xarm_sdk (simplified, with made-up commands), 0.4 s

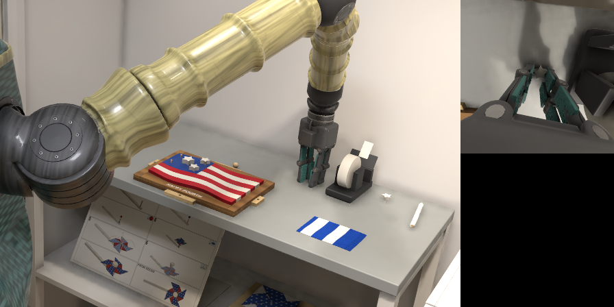R 768 -608 18, 0 0 -100, -57 -82 0, 22. Camera -892 -555 782, 91 8 -40, 13 -99 10
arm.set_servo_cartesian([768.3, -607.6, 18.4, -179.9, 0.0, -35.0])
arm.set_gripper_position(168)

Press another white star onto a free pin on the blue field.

arm.set_servo_cartesian([768.1, -606.6, 30.4, -180.0, 0.1, -34.9])
arm.set_gripper_position(0)
